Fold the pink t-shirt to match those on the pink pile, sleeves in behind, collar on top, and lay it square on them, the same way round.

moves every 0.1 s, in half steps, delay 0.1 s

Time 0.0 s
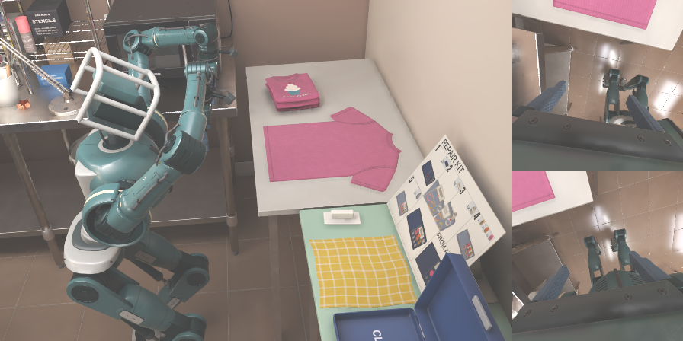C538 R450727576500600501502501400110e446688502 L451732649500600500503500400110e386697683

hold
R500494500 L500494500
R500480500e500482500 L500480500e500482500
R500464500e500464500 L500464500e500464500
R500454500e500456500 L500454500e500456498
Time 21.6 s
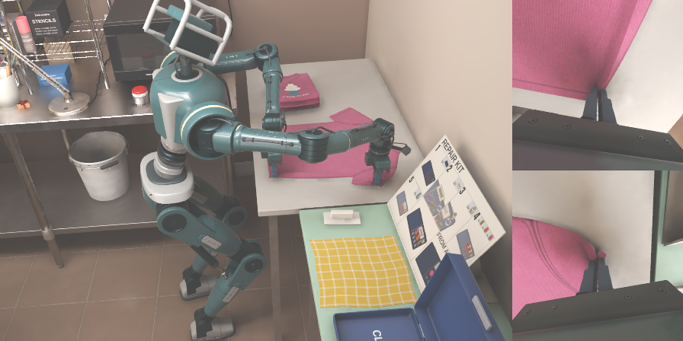C538 R588798602501600500505500400004e528728559 L501800619500600500506500400005e499719690

L501506506
R499508504
hold
L501506504
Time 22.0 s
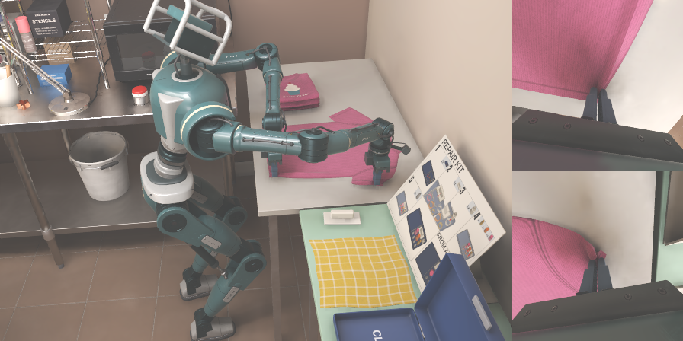C538 R588798602501600500505500400004e528728560 L501800619500600500506500400005e499719690

hold
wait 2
R499494504e500490502 L499500504498500502500
R498482508500500498500e500482500 L499494504496500501500
R500474510499500496500 L501490504494500499500e499494516
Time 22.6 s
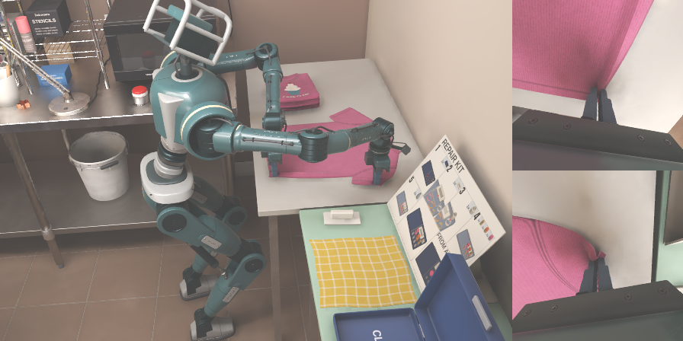C538 R588798603500600500505500400004e528727560 L501800620500600499506499400005e499719691

R500474508499500496500 L499488504494500499500e499492516
R500472512499498496500 L499490504494500499500e499492516
R500474512499500496500 L499492504494500501500e498494518
R499470516499500496500 L501490504494500501500
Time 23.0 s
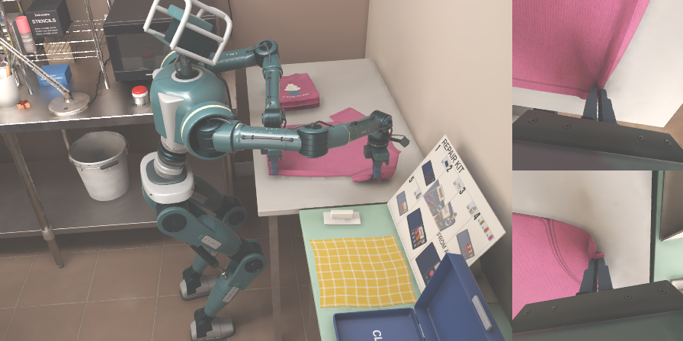C538 R588792605504600499506499400004e528723560 L501798621501600495506495400005e499718695

R498468520499498496500 L499488506492500500500
R499466524497500493500 L498488508490500498500
R499462528497500493500 L500486508490500498500
R498462532497500493500 L500486508490500500500
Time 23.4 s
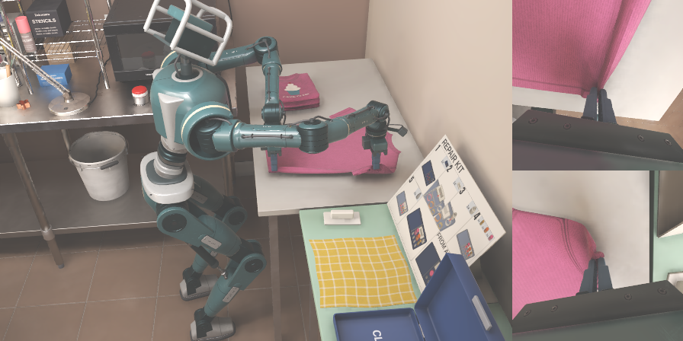C538 R588785609508600498506497400004e528720561 L501795622501599489506489401005e498717700

R499464536498498491500 L500486512488500500500
R499464545498498491500 L499488514488500500500
R499466549498500491500 L499488514488500500500
R498470551498500491500 L499490516486500499500
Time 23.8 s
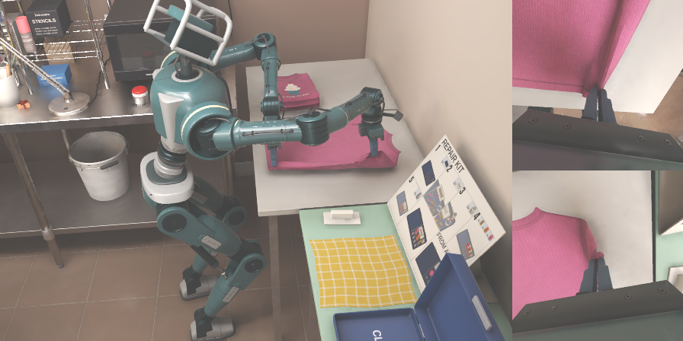C538 R587776618514599496507495400004e529716565 L501792625501598480505480402005e497716708

R497476555498498489500 L499492516485500501500
R498482561498498489500e503482545 L498494518485500501500
R497488565496500489500 L498494518486500499500
R496496562496500489500 L498498520484500499500
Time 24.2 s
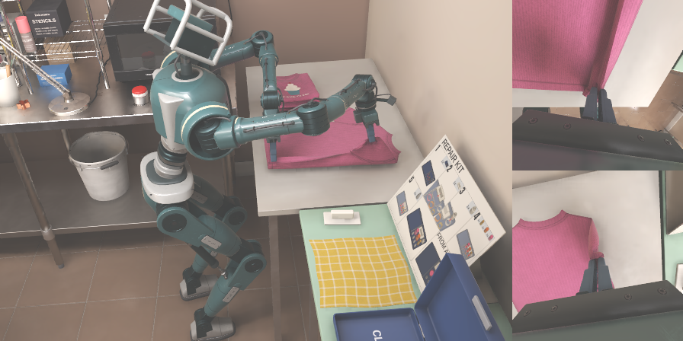C538 R587771630521598494507493401004e529712574 L501790628501595470506470405005e494718718

R496504562498498489500 L498500520484500499500
R496512560498498489500 L500504518486500499500
R497518558498498491500 L499506516486500499500
R497524555498500491500 L499506516486500499500
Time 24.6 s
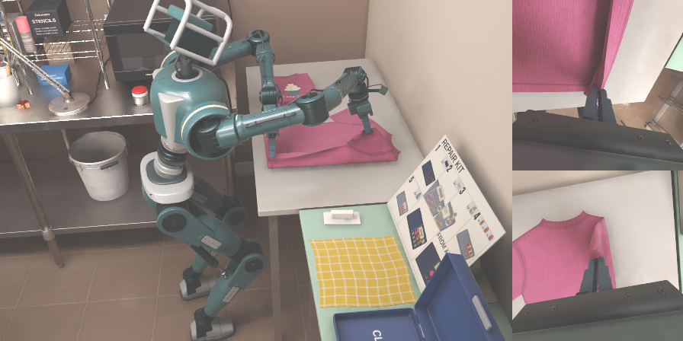C538 R586771644529595492507489401004e530712585 L500790633502591459505459409005e490722728

R498528551498500489500e498510553 L499508516488500500500
R497532544498498489500 L499510514488500500500
R497532538498498491500 L498512512488500500500
R497534534497500493500 L500512510488500500500
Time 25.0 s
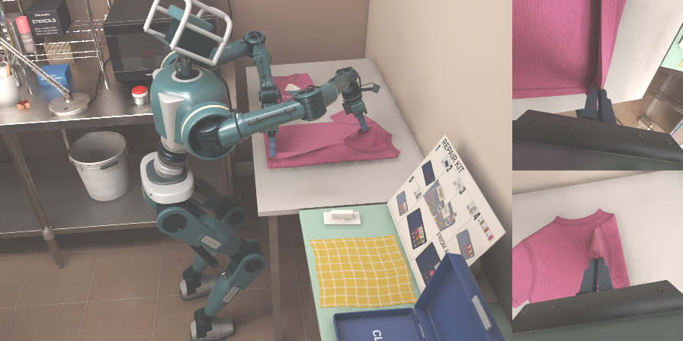C538 R585777655536593490506487401004e529715596 L500791636503586450505450414005e486727736

R498534530497500493500 L500510508490500500500
R497532524499498494500 L501510506492500498500
R498530520499498494500 L499510506492500498500
R499528516499500494500 L499508506492500500500
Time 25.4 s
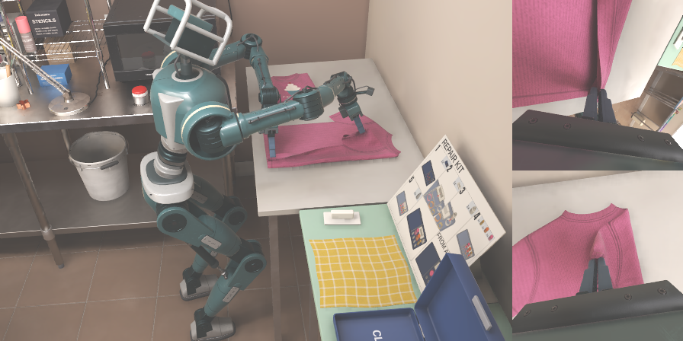C538 R585784662540591489506485401004e528719603 L500794638503582443504443418005e482731741

R499526516499500496500 L501508504492500500500
R500524512499500496500 L502508502494500499500
R500522510499498496500 L499508504494500499500e492502509
R498522508499498496500 L500506502494500501500e492506509
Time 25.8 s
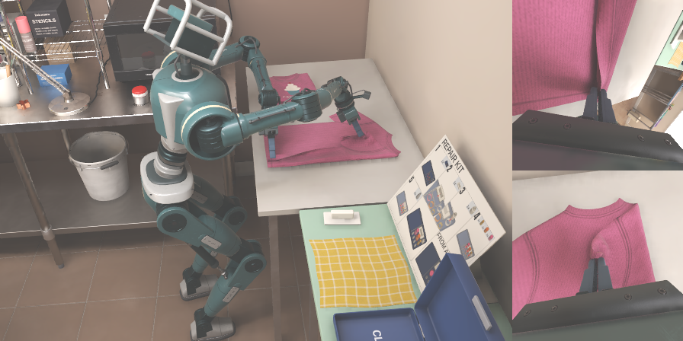C538 R585790665544589488505484401004e527723607 L500796639504579439504439421005e480734743

R499518506499500496500 L500506502496500501500e492510509
R499510504 Le498506502
R500504502
hold
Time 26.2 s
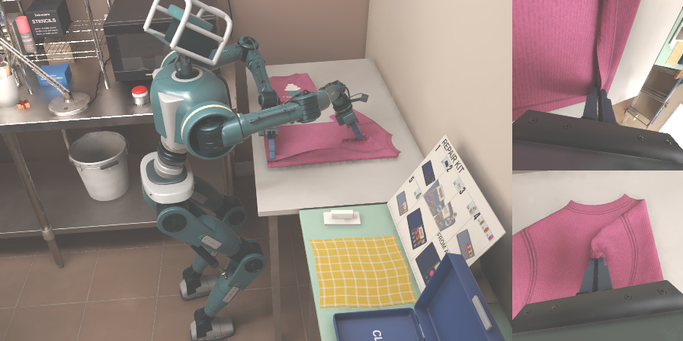C538 R584794667546588487505483402004e527726609 L500797640503577436504436423005e478735745

hold
hold
R500500500500500500504 L500500500498500500504
R500500500500500500511 L500498500498500500510
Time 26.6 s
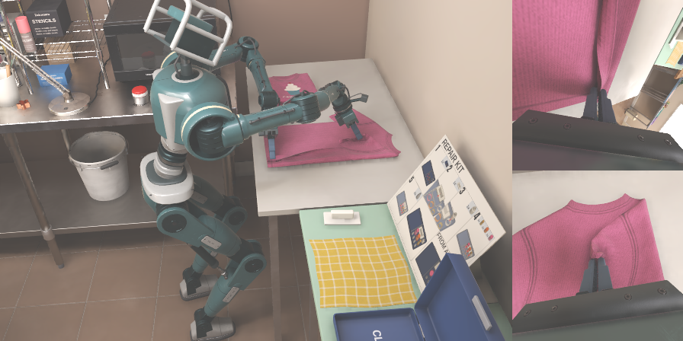C538 R584794667546588487505483402004e527726609 L500797640503577436504436423005e479735745

L500496502
R502500502500500500508 L500496502500500500508
R501498504 L500496502
R499498504500500500508 L500496502500500500508
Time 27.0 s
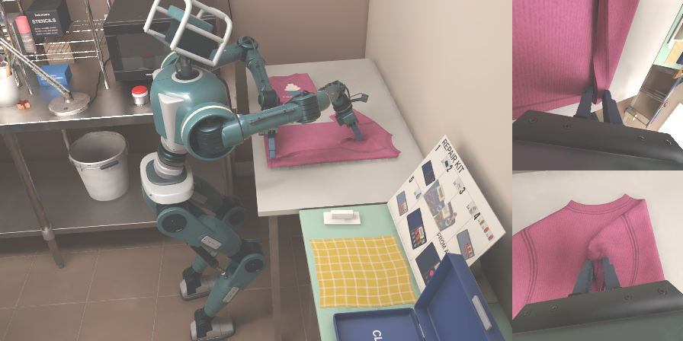C538 R585794667546588487505483402022e527726609 L500796640503576435504435424023e478735745

R499498504 L501496504
R500498508e494492509 L501496506502500500500
R499498514507500497500e499492506 L500498510508500500500
R500496522514500493504 L498498518512500500504
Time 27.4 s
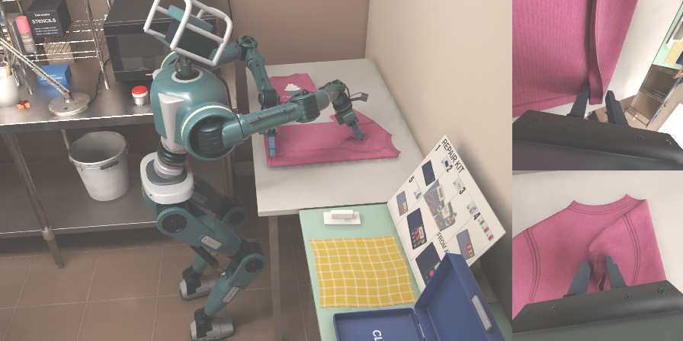C538 R584794668546588487505483402030e526725611 L500795641503577436504436423031e477734746

R500496531516498493500 L497498526514500501500
R500492539516498493500 L498496532516500501500
R501492535516500491500 L497498536516500501500
R500490529516500493500 L499496535516500501500
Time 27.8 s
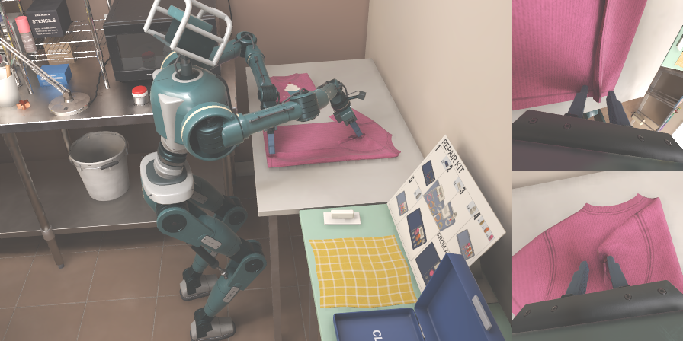C538 R584792674551586497505493400034e526725611 L499795646503583444505444417035e477730747

R496486520511498496500 L500490531518500502500
R494480511506500501500 L499484528520500502500
R491470506505500503500 L497474526522500500500e506454489
R489462506505500503500 L497466526522500500500e505448487
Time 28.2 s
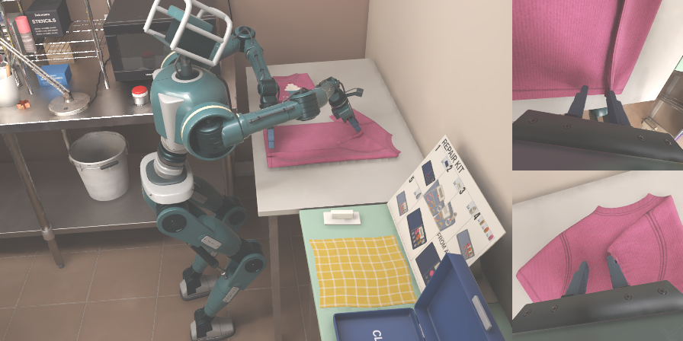C538 R584789679553584504505501400034e526724610 L499793653502590456505456410035e476724747

R487454506505500503500 L497460524524502501500
R483450505505500505500 L499452524524502503500
R481442504505500505500e499464484 L499446524522500502500
R481442502505500503500e499462485 L498446522520500502500
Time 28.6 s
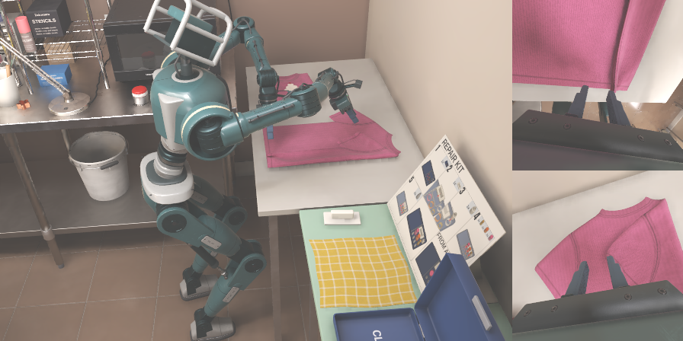C538 R581780680551586508506506400034e527718607 L499784659501596473505473404035e477713744

R487464502e498474491 L498468512514500501500
R496490499 L502490502
hold
hold
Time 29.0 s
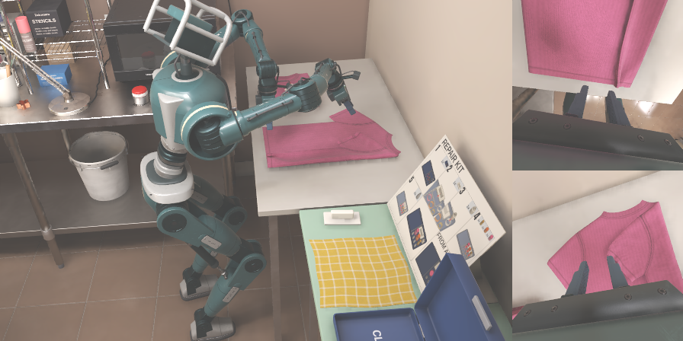C538 R578772681550586510506509401034e526712605 L499776662501599483505483402035e477706742

hold
R500500498
R503500495 L500500498 B500500502
R504500491500502500500 L501500496500502500500 B500500504
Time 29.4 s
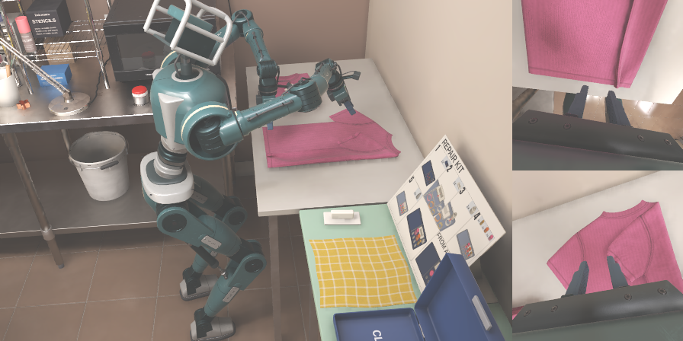C538 R578772680550586510506509401034e526712605 L499776662501599483505483402035e477706742

R504500489 L503500495 B500500506
R505500485500504500500 L504500493500504500500 B500500507
R505500483 L502500490 B500500508
R504500478500504500500 L504500489500504500500 B500500509
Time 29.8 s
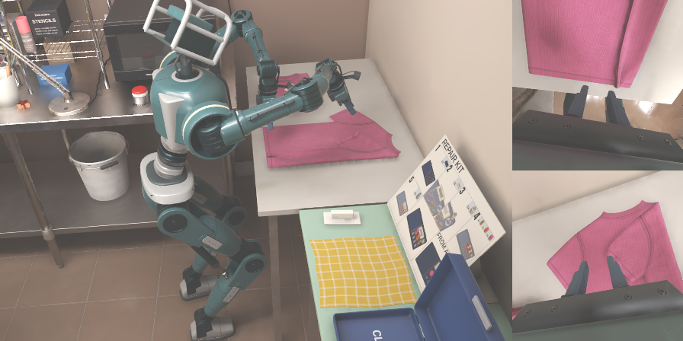C538 R578772680550586510505509401034e527712605 L499776662501599483505483402035e476707741

R507500475500504500500 L504500489500504500500 B500500511
R509500473500506500500 L505500487500506500500 B500500512
R510500469500506500500 L505500485500506500500 B500500514
R509500465500506500500 L505500485500506500500 B500500515
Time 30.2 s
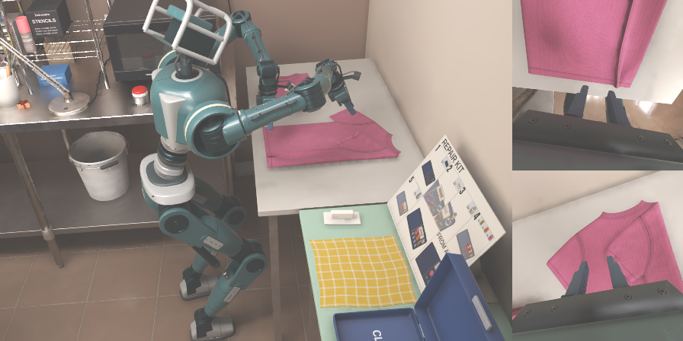C538 R578772680550586510505509401034e529712604 L499776661501599483505483402035e475707741

R509500463500506500500 L507500483498506500500 B500500516
R511500463500508500500 L508500481498508500500 B500500517
R512500460500508502500e503490472 L508500481500508500500 B500500518
R510500457500508502500 L508500479500508500500 B500500519
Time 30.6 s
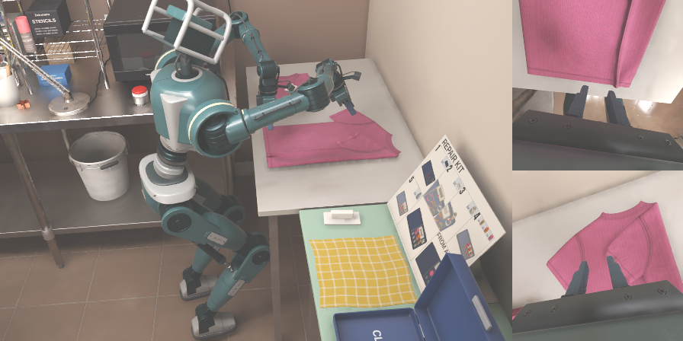C538 R578772680550586510505509401034e532711603 L499776661501598482505482402035e472707740

R513498456500508500500 L506500479500508500500 B500500520
R513500454500508500500 L506500479500508500500 B500500521
R514500452500510500500 L509500477500508500500 B500500521
R514500450500510500500 L509500475500510500500 B500500522
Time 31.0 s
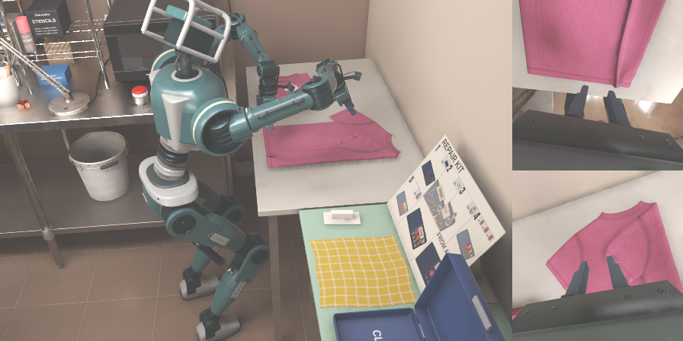C538 R578771679549586510505509401034e536710602 L499776661501598483505483402035e470708739

R514500450498510500500e503492464 L509500475500510500500 B500500523
R514500450498510500500e503492466 L509500475500510500500 B500500523
R514500448500510500500e503494462 L509500475500510500500 B500500523
R515500444500510500500e503492456 L509500475500510500500 B500500524
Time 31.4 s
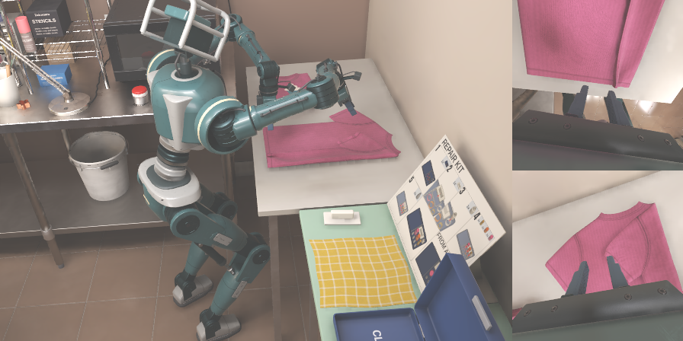C538 R578771679550586509504509400034e539708601 L499776661500599483504483402035e467709737

R515500446500510500500 L509500473500510500500 B500500524
R514500448500510500500 L507500473500510500500 B500500524
R515500446500510500500 L509500473500510500500 B500500524
R515500446500510500500 L509500475500510500500e514496480 B500500524
